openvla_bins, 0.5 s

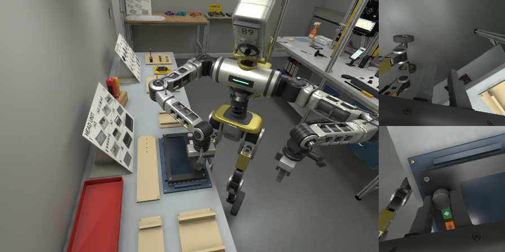R 43 177 899, -5 76 65, -98 8 -16, 27. L 344 189 755, -5 76 64, -66 46 -60, 21. Base. Camera 1645, 5 -76 -64

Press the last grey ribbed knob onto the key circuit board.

128 134 133 127 128 128 0 128 128 128 128 128 128 49 128 128 128
